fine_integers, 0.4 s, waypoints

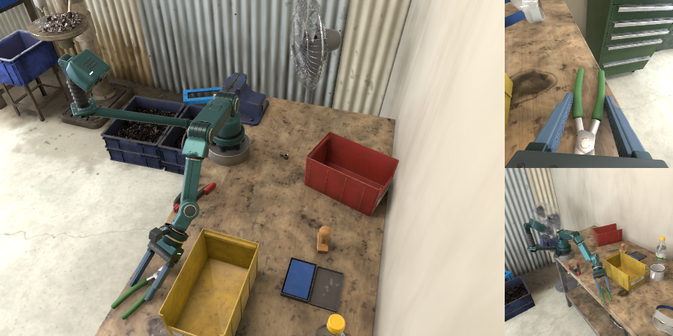R 387 -413 15, 33 -74 -59, -91 -41 0, 51. Camera 937 -370 899, -64 32 -70, 45 89 -1
38742,-41334,1502,20373,-13227,10438,5057

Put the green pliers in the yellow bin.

38728,-41362,3505,20755,-13238,9784,4060
